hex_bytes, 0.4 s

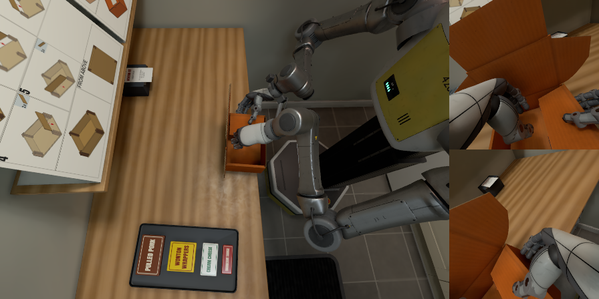R 102 746 413, -43 52 -74, -47 56 68, 58, tips 12 13 134, 25 87 135, 7 87 135, -11 87 131. L 99 705 302, 1 99 17, 99 -4 15, 30, tips 15 -28 134, 25 -73 135, 6 -74 135, -11 -74 131. Base. Camera 814, 3 94 34, 100 -3 0

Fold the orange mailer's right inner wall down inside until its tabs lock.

8008008008008008007417FE80C8008008008008008008008008008007EF7F77F7800800800B64800800800800800800800800800800800800800800800
